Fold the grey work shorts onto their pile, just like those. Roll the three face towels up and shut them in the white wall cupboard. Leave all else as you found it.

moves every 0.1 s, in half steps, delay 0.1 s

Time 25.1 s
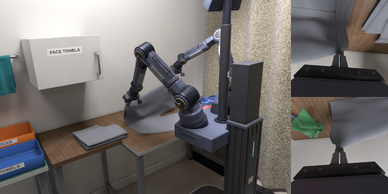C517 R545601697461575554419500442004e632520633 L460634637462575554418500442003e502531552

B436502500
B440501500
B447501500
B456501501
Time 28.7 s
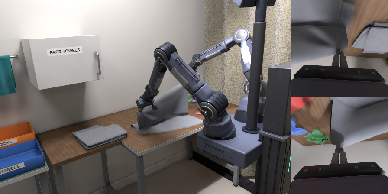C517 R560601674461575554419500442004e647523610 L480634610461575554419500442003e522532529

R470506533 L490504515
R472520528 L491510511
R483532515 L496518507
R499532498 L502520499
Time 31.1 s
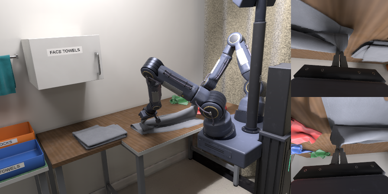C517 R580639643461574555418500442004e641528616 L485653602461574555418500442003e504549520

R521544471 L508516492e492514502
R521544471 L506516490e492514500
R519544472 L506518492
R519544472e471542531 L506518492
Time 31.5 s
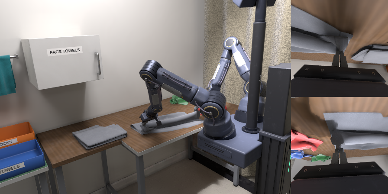C517 R584649638461574555418500442004e638535623 L486657600461574555418500442003e502552520

R518546474e469546531 L508518492
R518548474 L506518490
R517550477e482566542 L506520490
R515546479e493570543 L506518492
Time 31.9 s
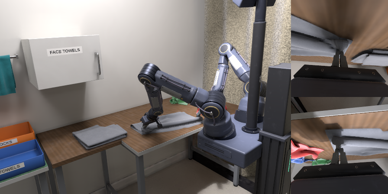C517 R587659633461574555418500442004e632546630 L487661599462574555418500442003e500556519

R511528487e502548529
R507510494e503520512 L503504497
Re502502501
hold
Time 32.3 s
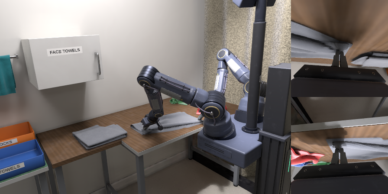C517 R588662631461574555418500442004e632552634 L488663598461574555418500442003e499558519

L500498500
hold
R502500499
R502500501 L500498500
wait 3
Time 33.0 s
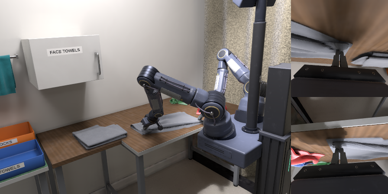C517 R588663631461574555418500442004e633552634 L488663599462574555418500442003e499558519

R494468510 L499482502
R489438520 L496466507
R484420525 L494458510
R482424526e532420444 L495462512
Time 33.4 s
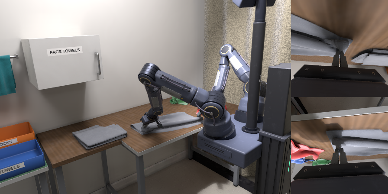C517 R586653635461574555418500442004e638541628 L487657600462574555418500442003e502553519

R479424530e532428442 L493462512
R480428532e530438444 L493464512
R480428534 L491464513
R478430535 L491466513
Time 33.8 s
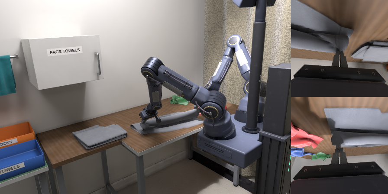C517 R581638641461574555418500442004e645528616 L485650603462574555418500442003e506546520

R476430535 L491466511
R475430538 L491466513
R474432540 L490468515
R472432543 L490470515
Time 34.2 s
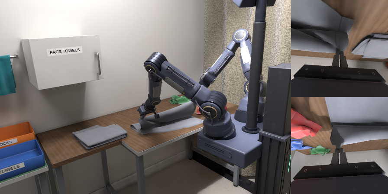C517 R576624649461574555418500442004e649521607 L483644606462574555418500442003e510541522

R470436543 L490470515e529476521
R471438545 L488470516
R471442547 L488474518
R469444548 L488476518
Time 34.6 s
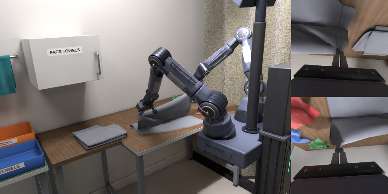C517 R569611659461574555418500442004e650519605 L480638609462574555418500442003e516536526

R466444551 L488474518
R465444553 L486472518
R463448556 L487474520
R462454558 L485478523
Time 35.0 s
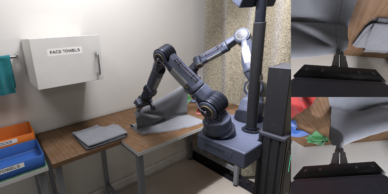C517 R562600670461575554418500442004e648522608 L477633613462574555418500442003e523532533

R459470563 L483486523
R457484563 L483494521
R457494563 L483496521
R465504555 L487500522
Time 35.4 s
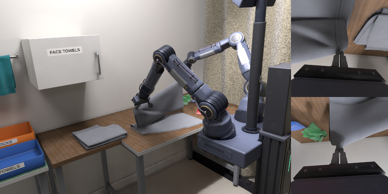C517 R552597683462575554418500442004e641528616 L473631619461574555418500442003e519536532

R482534532 L492514510
R496560507 L500528500
R505548495 L505520496
L503506497
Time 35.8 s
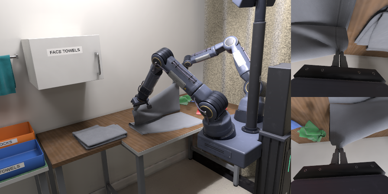C517 R550606687462574555418500442004e636532619 L472635620461574555418500442003e519538536

hold
hold
hold
hold
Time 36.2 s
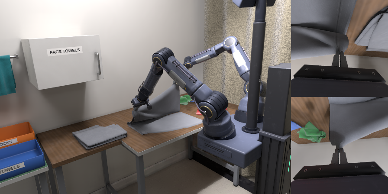C517 R550606687461574555418500442004e636532619 L472636620461574555418500442003e520538536

L503500497
hold
hold
hold
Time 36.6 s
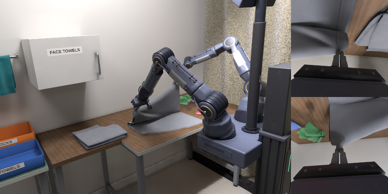C517 R550606687461574555418500442004e636532619 L472636620461574555418500442003e520538536

hold
hold
hold
hold
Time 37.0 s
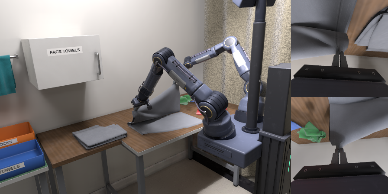C517 R550606687461574555418500442004e636532619 L472636620461574555418500442003e520538536

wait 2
R512510482 L507510494e530494533
R524522465 L511520487e558490561
R530528457 L516524483498500501500e574494575
R529528455e508484485 L512516482e576500575
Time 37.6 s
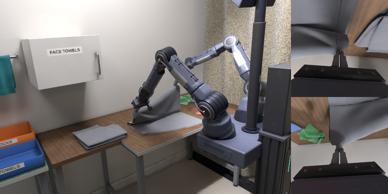C517 R553609683461574555418500442004e638529616 L474638619462574555418500442003e530536546

R525530456 L510514485
R526534460 L508512485
R526536460 L507518481
R526536460 L508516483
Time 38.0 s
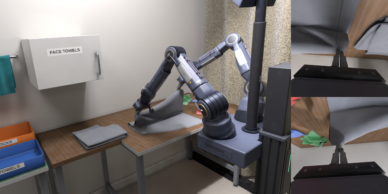C517 R558616674461574555418500442004e638526613 L476642616461575554418500442003e539537555

R524536460 L510516485
R525536462 L510514485
R525538464 L508514485
R525540462 L508516485
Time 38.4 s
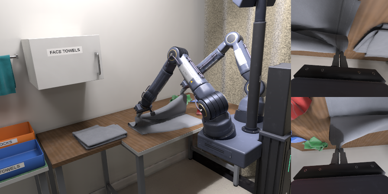C517 R563623667461574555418500442004e636525610 L477645613461575554418500442003e542539559

R525542464 L509516487
R526542466 L508516485
R524542465 L510516485
R522540465 L509514487
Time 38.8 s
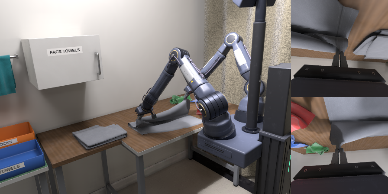C517 R568632660461574555418500442004e637527614 L479649610461575554418499442003e544541562

R522542465 L509516487
R522544467 L509516487
R522544467 L508518485
R522544467 L509518487
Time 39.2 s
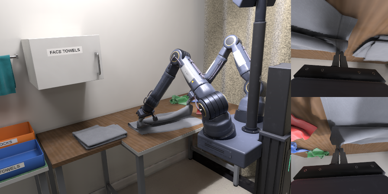C517 R572641653461574555418500442004e637532620 L481652608461575554418499442003e546544565

R521544470e488532526 L507518488
R523546471e485534527 L507518488
R521546471 L507520488
R521546471 L508520490
